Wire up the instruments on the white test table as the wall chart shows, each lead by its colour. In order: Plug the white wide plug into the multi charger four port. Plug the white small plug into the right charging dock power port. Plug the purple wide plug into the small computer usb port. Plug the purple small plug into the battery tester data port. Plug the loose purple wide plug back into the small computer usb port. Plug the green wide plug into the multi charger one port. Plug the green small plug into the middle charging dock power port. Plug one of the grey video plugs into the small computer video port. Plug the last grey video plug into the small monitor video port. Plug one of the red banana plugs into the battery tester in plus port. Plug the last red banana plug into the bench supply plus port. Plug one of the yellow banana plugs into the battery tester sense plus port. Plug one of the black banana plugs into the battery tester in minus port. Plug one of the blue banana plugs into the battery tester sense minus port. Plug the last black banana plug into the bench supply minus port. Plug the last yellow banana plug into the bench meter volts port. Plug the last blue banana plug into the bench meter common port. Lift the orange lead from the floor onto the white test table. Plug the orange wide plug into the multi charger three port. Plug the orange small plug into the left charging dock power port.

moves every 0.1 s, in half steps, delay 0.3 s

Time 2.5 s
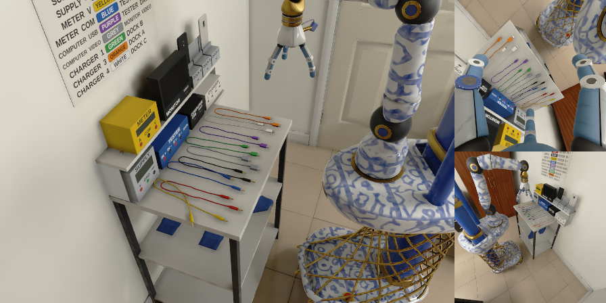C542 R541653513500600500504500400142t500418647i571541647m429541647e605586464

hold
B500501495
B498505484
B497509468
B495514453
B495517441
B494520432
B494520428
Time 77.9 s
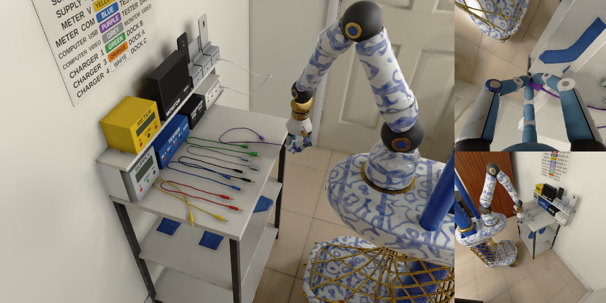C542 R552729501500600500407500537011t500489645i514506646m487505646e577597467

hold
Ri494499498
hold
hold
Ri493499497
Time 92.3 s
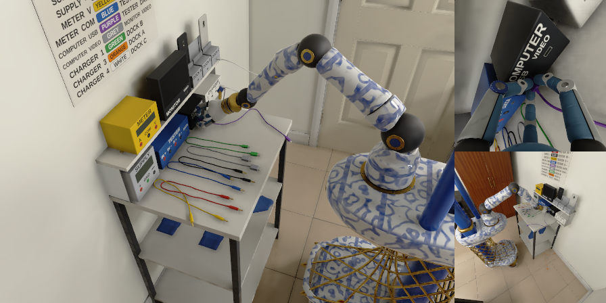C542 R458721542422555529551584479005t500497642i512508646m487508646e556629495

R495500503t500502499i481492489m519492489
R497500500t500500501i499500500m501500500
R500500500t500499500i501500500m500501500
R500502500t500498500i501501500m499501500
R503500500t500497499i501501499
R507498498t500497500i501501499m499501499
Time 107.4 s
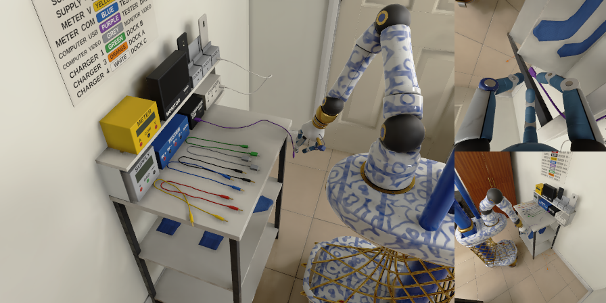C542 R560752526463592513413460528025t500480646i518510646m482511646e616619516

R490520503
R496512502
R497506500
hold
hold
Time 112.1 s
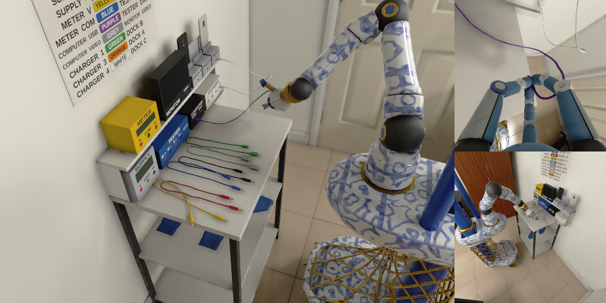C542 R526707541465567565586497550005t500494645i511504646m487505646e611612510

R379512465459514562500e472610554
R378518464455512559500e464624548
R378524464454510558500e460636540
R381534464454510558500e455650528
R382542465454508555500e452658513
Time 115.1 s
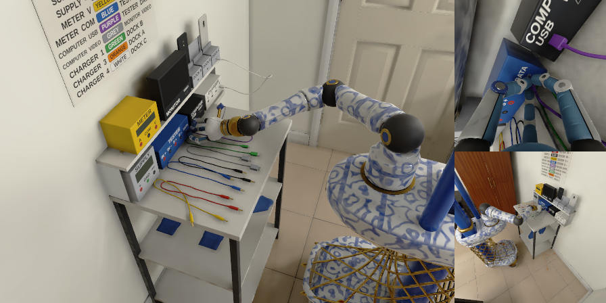C542 R454723525413535536532594486002t500497643i510504646m488505646e585687526

R489498507501498498500
R491500505
hold
Rt500508495
Rt500489507i500505502m498506503
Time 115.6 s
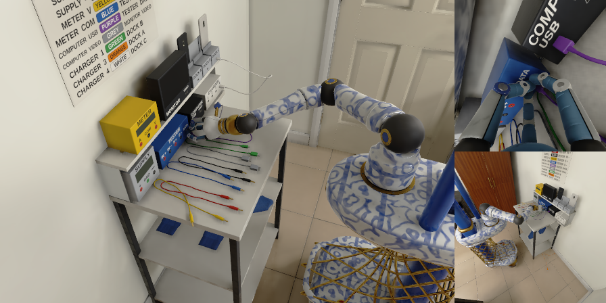C542 R452723525413536534533593487000t500502640i510501645m490501644e584686526

R500500500t500493507i496503502m502504503
Rt500495506
Rt500496503m500503500
Rt500497501i494502498m504500498
Rt500500499i490500495m507497496
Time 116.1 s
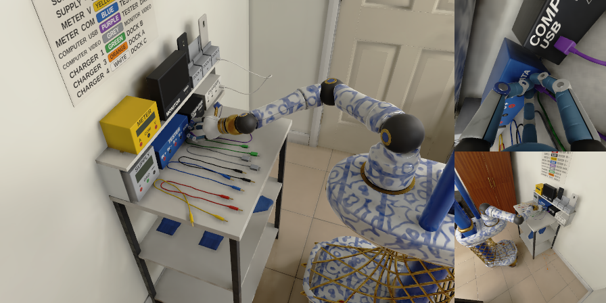C542 R452722525413535534533593488000t500499644i511501647m489504647e583686526

hold
hold
Ri490499496
Rm506498498
hold
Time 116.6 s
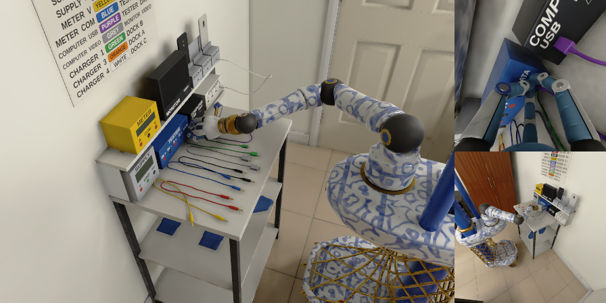C542 R452722525413535534533593487000t500500643i511501647m492504645e584686526

Ri495499498m503499499
R499502502i499500500m499500500
R503500500t500499500i501501500m499501500
R506500499t500498500i501501500m498501500
R511498496t500497500i501502499m498501499
R518494494t500491502i502504500m496503500
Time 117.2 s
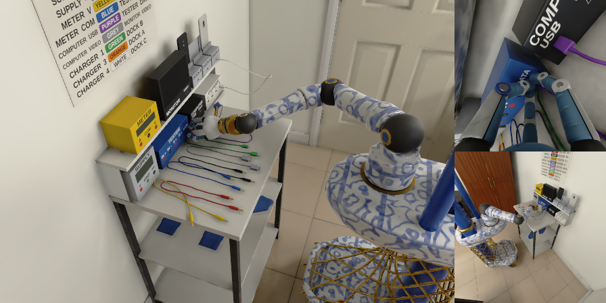C542 R452722525413536534533593487000t500500643i512501647m491504646e584686526

R525490492t500483503i506507499m491506500
R533486488t500484503i504507500m493505501
R539484483m496503501
R542482482t500495501
R538484484
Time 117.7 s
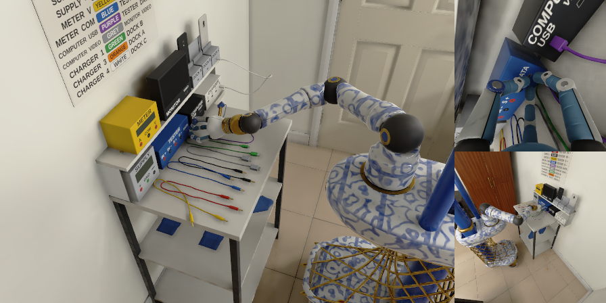C542 R455721524413536534533593487011t500491645i515505647m486507646e587685527

R527488488
R515494494
hold
hold
R500498500
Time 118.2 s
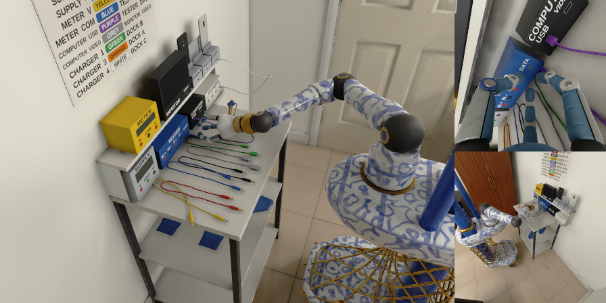C542 R465717520413535534533594488024t500480646i518510647m482510647e594683530

hold
Rt500497501i503502501m498502501
Rt500482505i515510504m485509504
Rt500460506i534520505m466520505
Rt500449500i545526500m455526500
Rt500459495i538522495m462522495
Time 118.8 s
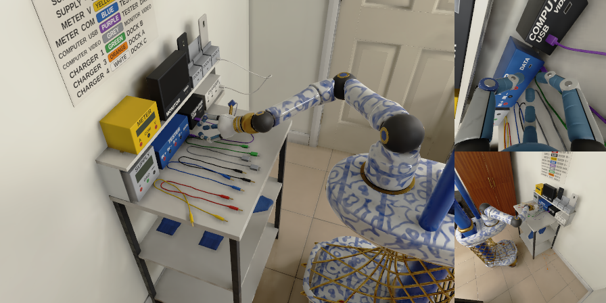C542 R466717520413536534533593488026t500479647i518510647m482510647e595683530

Rt500476494
hold
hold
hold
Rt500501500
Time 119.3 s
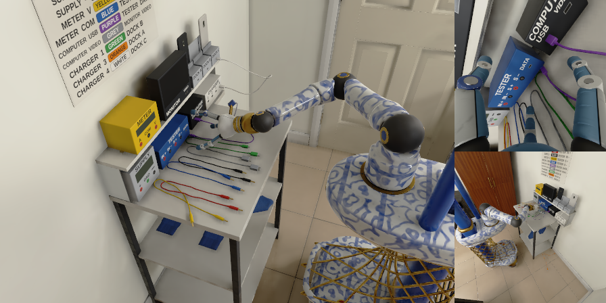C542 R466717520413536534533593488140t500421648i567539648m433539648e595683530

R503498500502498497500t500507500i495497500m504497500
R506494499508494493500t500512500i490494500m509495500
R511488499518488487500t500511500i490494500m510494500
R518480497532480477500t500509500i490494500m510495500
R522474495541474468500t500506500i490494500m510495500
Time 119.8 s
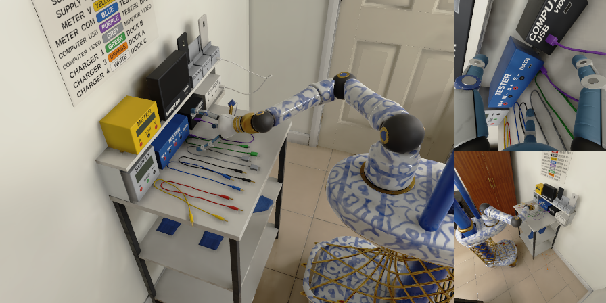C542 R466717520413536534534593488142t500420647i569540647m431540647e595682530

R525474494547470463500t500505500i490494500m510494500
R524478496553468463500t500505500i490494500m510494500
R524482499554466464500t500507500i490494500m510494500
R521488499553466466500t500508500i490494500m510494500e489394463
R521492499550464466500t500509499i490494497m510494498e485406458
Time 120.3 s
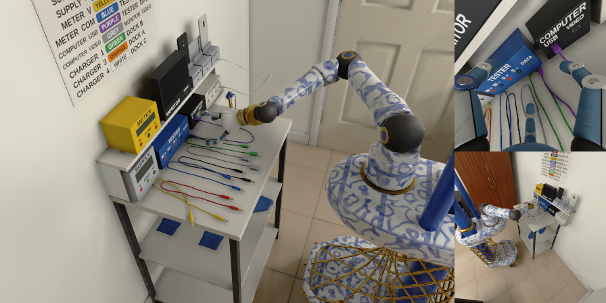C542 R470712519416545530552582523108t500435647i552530647m447531647e595659530

R520496501550462466500t500509500i490494493m510494494
R517500501549460467500t500509500i489494489m510494490
R517502501549458467500t500508500i489494489m511494488
R519504502548456469500t500511495i490495493m510494492
R517502504545454469500t500512490i491495497m509495496
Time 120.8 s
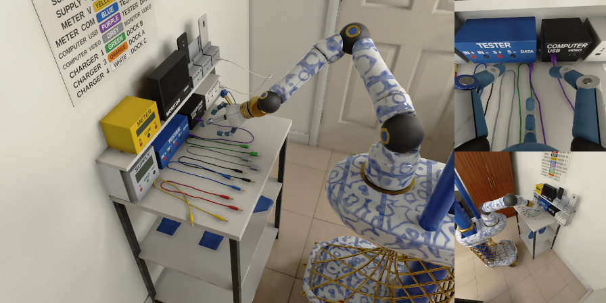C542 R476710518421555528555541573075t500447647i536521644m463521644e592632521

R516504505542452470500t500511488i492495499m508495499
R513502506541448471500t500511491i490494499m510494499
R513502506538446472500t500509495i495497499m505497499
R512500507535446472500t500507498i496498500m505497500
R511500506534444473500t500506499i498499500
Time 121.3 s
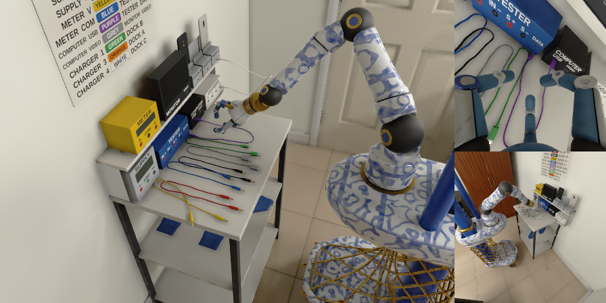C542 R481711518427564523523492597040t500465637i521512633m478513633e587616508

R511500506531442474500t500505500
R509498507530442472500t500507500
R508498506528442471500
R509498505526440470500t500505500
R512498504525440469500t500501499i497498498m503498498
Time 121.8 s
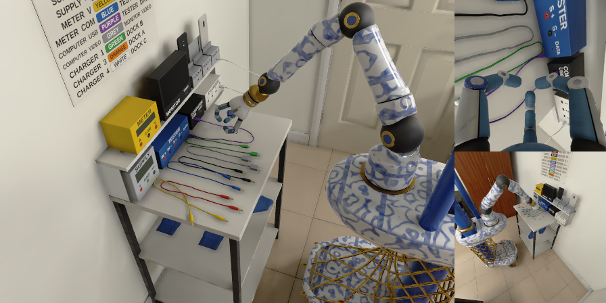C542 R484712519435575510468461586022t500477632i514508633m485508633e583609498

R512500504523440467500t500501500i499500500m501500500
R512502504523440465500t500501499i498499499m503499498
R512504504521440463500t500502501i501501501m499501501
R514506501519442464500
R514506501514442463500m498501501
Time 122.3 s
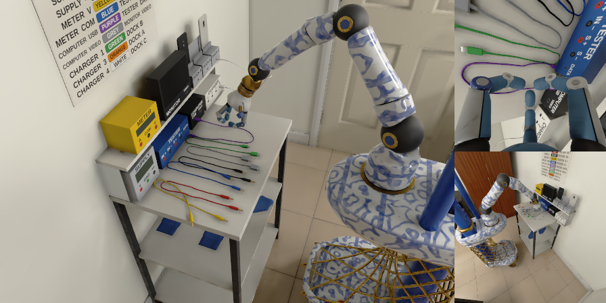C542 R487712520452588500424458549015t500483632i513507632m487507632e578609494

R513508500510444465500
R511510499509450469500
R510508497507462475500
R505506497504476483500
R503504500502486488500
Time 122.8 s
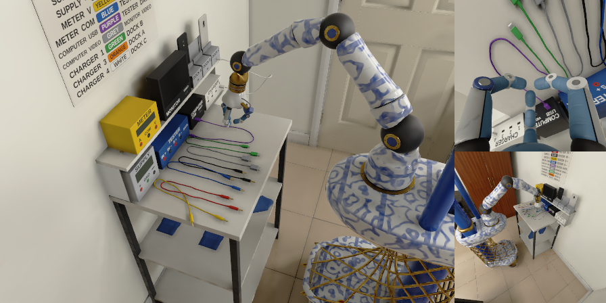C542 R492713521486599498402486489015t500484633i513508632m486508633e569615494

hold
hold
hold
R502514494
R503528490
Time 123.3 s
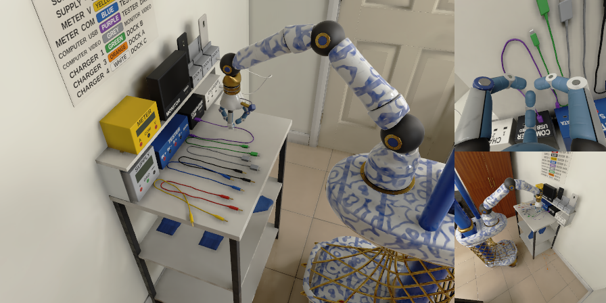C542 R494715521500600500405500468016t500484633i513508632m486508633e564620494

R506540487
R507546488
R506550489
R503550492500502503500
R502544494
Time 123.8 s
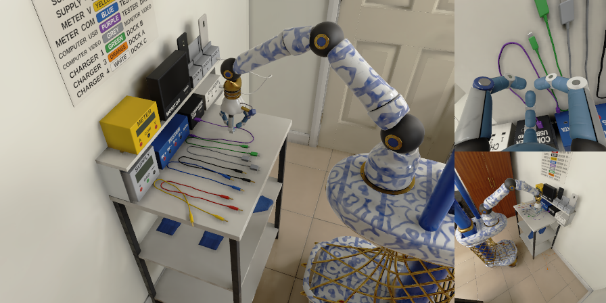C542 R495720520500600500405500468016t500484633i513508632m486508633e563620494

R502534497500500500500
R500522500
R500514500
hold
hold
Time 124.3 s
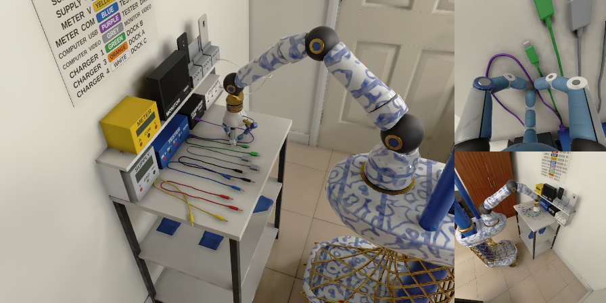C542 R496732518500600500405500469016t500484633i513508632m486508633e560624495

Rt500499500
hold
Rt500501500i501499501m501499500
Rt500505500i496497501m504497500
hold
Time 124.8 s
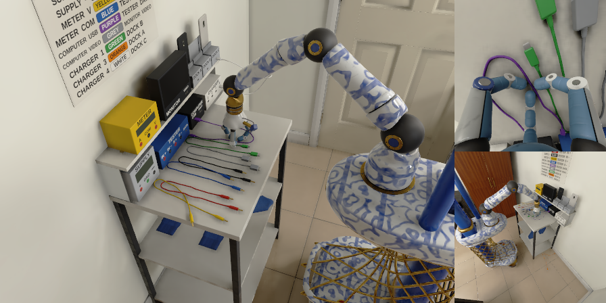C542 R496733518500600500405500469015t500485633i513508632m486508633e560625495

R502502501t500505500i496497500m505498500
Rt500504500i495497500m505498500
Rt500505500m505498500
Rt500505500i496497500m504497500
R500500503t500505500i495497500m505497500
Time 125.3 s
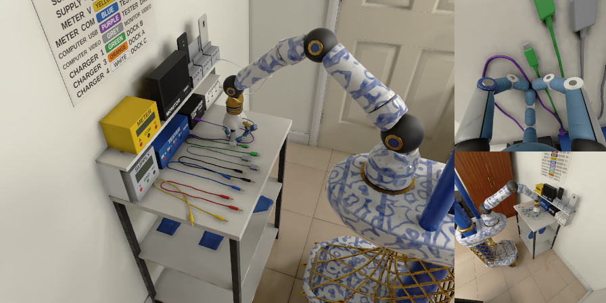C542 R496733517500600500405500469007t500489633i510506633m490506633e560625495

R500502503t500501499i499499499
Rt500503498i497498498m503498498
Rt500506496i493496495m506496495
R502502501t500507496i491495494m507495494
R502500501
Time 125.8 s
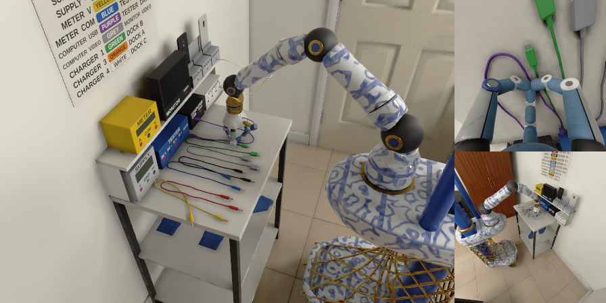C542 R496733518500600500405500469000t500493634i508505634m493504635e560625495

hold
hold
R500502500
hold
hold
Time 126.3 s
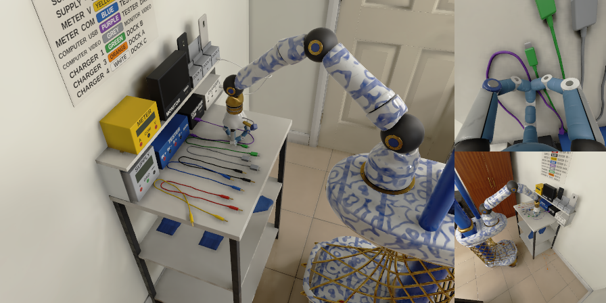C542 R496733518500600500405500469000t500494633i508504634m494504634e560625495

R500496500
R500490500
R500484500
R500482500
R500482500
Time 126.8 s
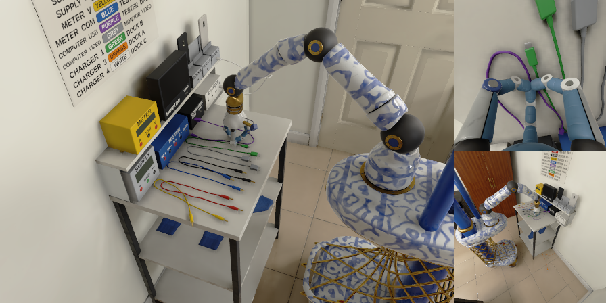C542 R496733518500600500405500469000t500494633i508504634m494504634e560625495

R500484500
hold
hold
R500500500
hold
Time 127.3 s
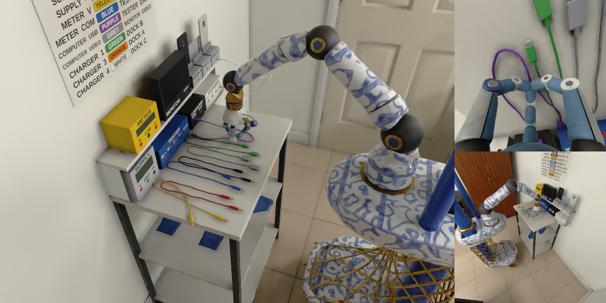C542 R496729518500600500405500469000t500494634i508504634m494504634e561623494

hold
hold
R504498501
R510498503
R521496506
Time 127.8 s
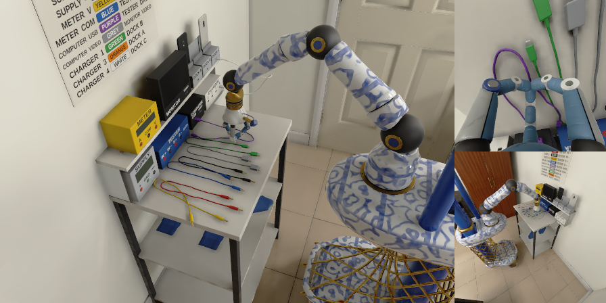C542 R496728518500600500405500469000t500494634i508504634m494504634e561623494

R532494508
R545494508
R557496509
R561496507
R560498505
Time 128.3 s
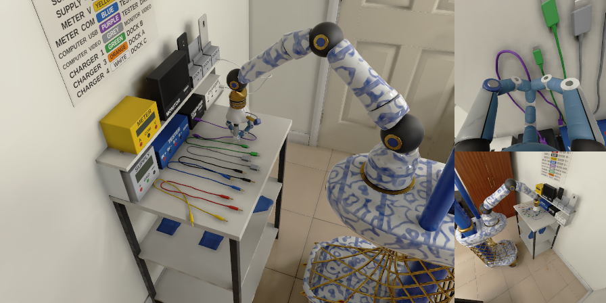C542 R500728519499600500405500469000t500494634i508504634m494504634e564620495

R560500502
R560502499
R559504496
R558506495
R545506495
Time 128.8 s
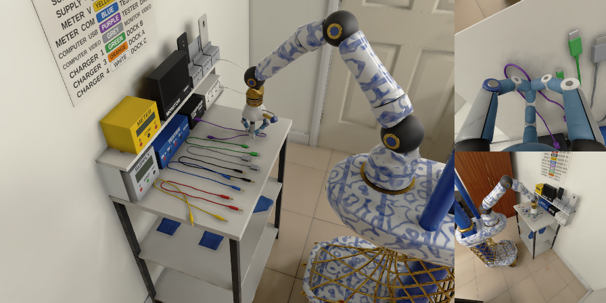C542 R515727521499600500405499469000t500494634i508504634m494504634e573613495

R528502497
R511502499
hold
R500500500
hold
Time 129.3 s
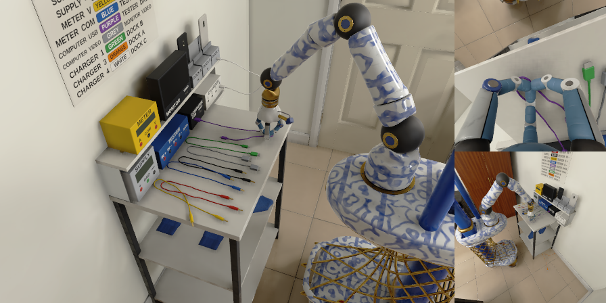C542 R527728520499600500405499469000t500494634i508504634m494504634e579608494

hold
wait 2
R506500502
R512502507
R523502513
R529504515
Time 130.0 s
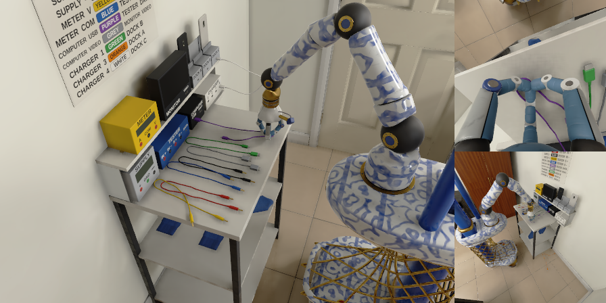C542 R528729520500600500405500469000t500494634i508504634m494504634e579608494

R527504514
R523504510
R513502506
hold
hold
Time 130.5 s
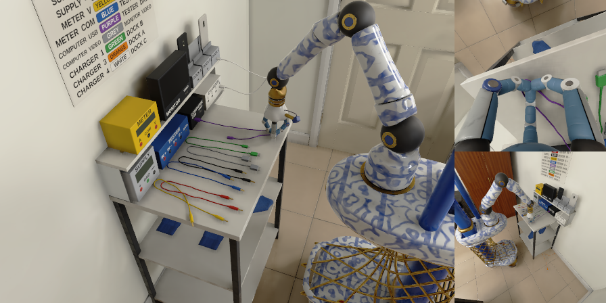C542 R534730523500600500405500469000t500494634i508504634m494504634e582607495

hold
R500500500t500504497i493496495m505496495
Rt500497498i500500497m499500497
R500502500t500489499i507504498m491505498
R500500500t500486501i509506499m489506499
R500496500t500487501i509506501
R500490500t500494500i505503501
R500478500t500499499i502501500
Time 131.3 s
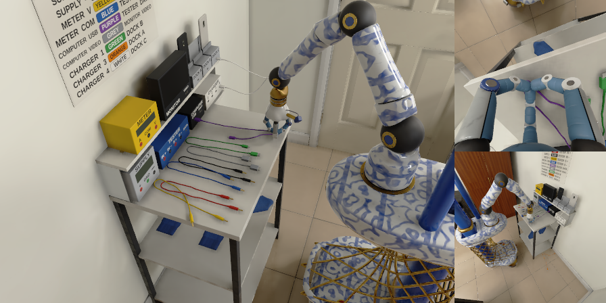C542 R535730523500600500405500469003t500491632i510505632m492505632e583607496

R503466500
R514450496t500501500
R526434490
R538424484
R546422481
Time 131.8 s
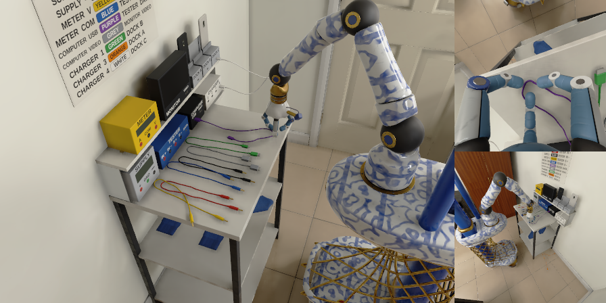C542 R535726523500600500405500469024t500479632i518510633m483510632e585605494

R546428481
R541440484
R525464492
R508486496
hold
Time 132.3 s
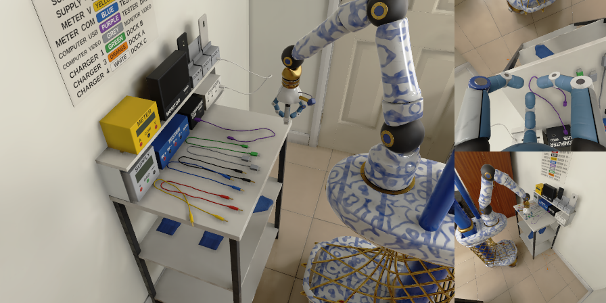C542 R545707519499600501405500469024t500480633i518510632m483510632e597594481

hold
hold
Rt500493506i506504506m494504506
Rt500474515i522513515m477513515
Rt500457515i538522515m462522515
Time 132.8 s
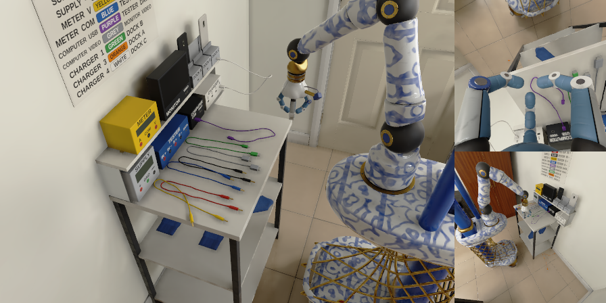C542 R548703518500600500405500469024t500480633i518510632m483510632e599592476

Rt500453507i544525507m456526507
Rt500465499i530517500m470517500
Rt500480497i517510497m482510497
Rm493504498
hold
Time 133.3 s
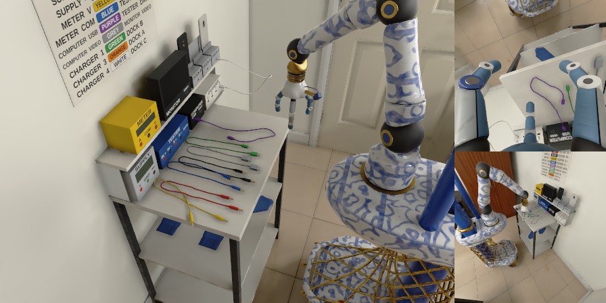C542 R548703518500600500405500469122t500431649i560535649m440535649e599592477

hold
R493500502500506500500t500506500i498499500m502499500
R485502503499514502500t500514500i493496500m507496500
R469504506499528504500i490494500m510494500
R457506509498542506500t500509500i491495500m509495500
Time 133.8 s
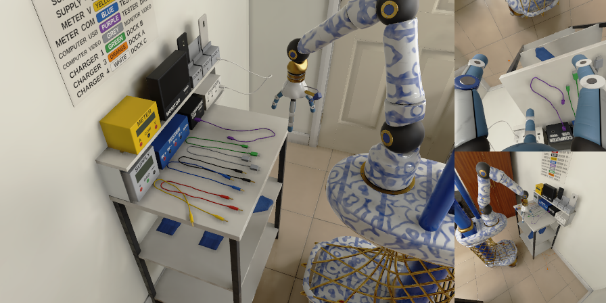C542 R548703518500600500405500469142t500418646i570541647m430541647e599592477

R448508510497550508500t500506500i491495500m509495500
R446508510497552508500i491495500m509495500
R443508511497554508500t500504500i491495500m509495500
R441508509497554508500t500505500i491495500m509495500
R441508509497556508500t500507500i491494500m509495500
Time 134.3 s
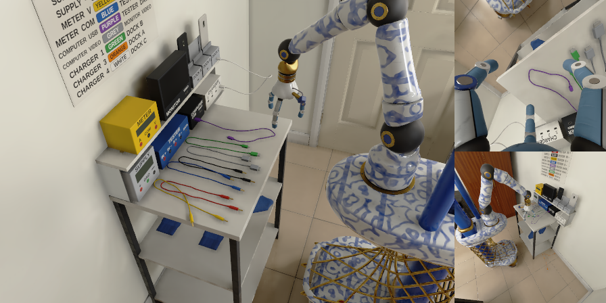C542 R539704520496600499400496497118t500434647i558534647m442534647e595594480

R443506511498556509500t500508500i491494500m509494500
R440506511497556510500t500508500i490494500m510494500
R441506509495554509500t500508500i490494500m510494500
R441506509497554508500t500508500i489494500m511494500
R443506511497554508500t500508500i489494500m511494500
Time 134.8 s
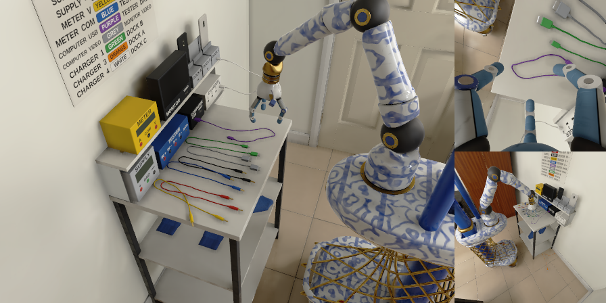C542 R524706522490599499412491546090t500443647i544525647m456526647e586599484

R441506509497554508500t500511500i489494500m511494500
R443506508495554509500t500512500i488494500m511493500e468520502
R451504507497546508500t500512500i489494500m511494500e474516500
R462502506499536507500t500513499i494497499m506497499
R473502504501524506500t500513499i496497499m505498499
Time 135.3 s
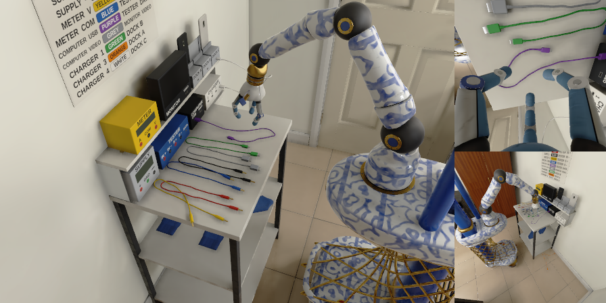C542 R506708525483599502449490586053t500459647i527516647m473516647e576604485

R483502502499514504500t500504500i497498499m503498499
R493500502499506502500t500505498i488493495m512493495
Rt500501500i499500500m500499500
Rt500503501i502501501m498501501
Rt500502501
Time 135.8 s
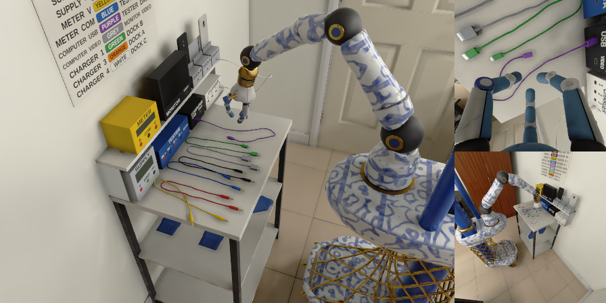C542 R498709526480598505473490596028t500475646i517510646m483510646e571607485

Rt500501500i499499500m501499500
Rt500502500i501501500m499501500
R495506496500502500500
R486520492500506500500m498501501
R476536488502508501500
R470548486502512501500
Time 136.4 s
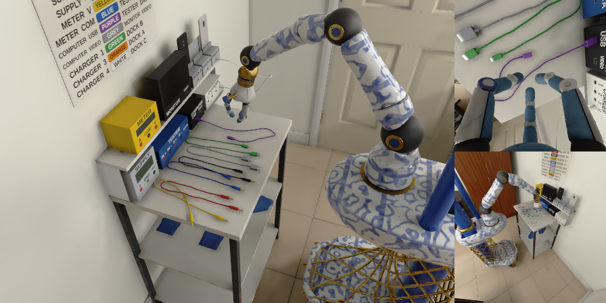C542 R498709526480598505473490596023t500479646i516509646m484509646e571607485

R470554486502512501500
R473558492500512500500
R480554497500510500500
R486546499
R490534500
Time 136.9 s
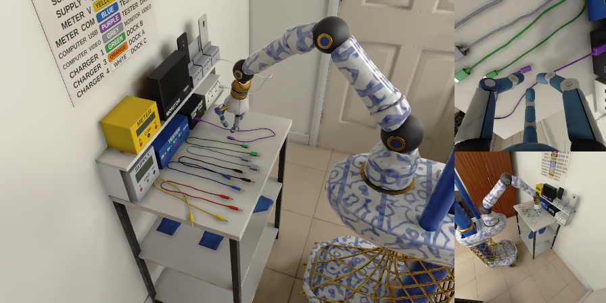C542 R492718523480598507481490598025t500479647i517510646m482510647e564613484

R494522501502500501500
R497512500
hold
hold
Rt500504500i497498500m504498500
